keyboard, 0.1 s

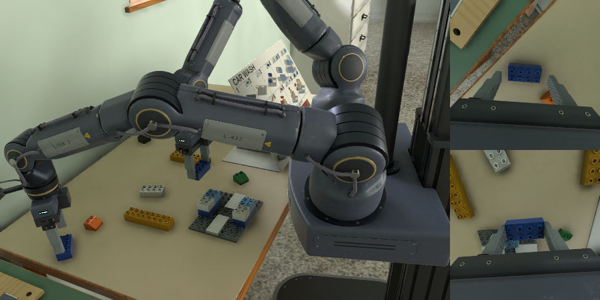R -108 549 890, 0 100 0, 44 0 90, 62. L -418 593 705, 0 100 0, -28 0 96, 80. Base. Camera 639, -4 49 87, 100 7 0

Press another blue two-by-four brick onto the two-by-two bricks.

R> d6 f1 s20 e1 x10
